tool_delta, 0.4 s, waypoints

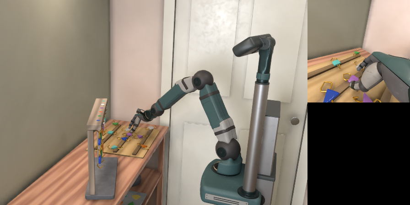R -113 742 1860, -55 84 -6, -22 -8 97, 24, tips 15 20 124, 15 74 125, 6 43 74. Base. Camera 798, 1 30 96, 100 -3 0

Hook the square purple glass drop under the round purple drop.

R486497522500500500499t501500500i500500500m500500500
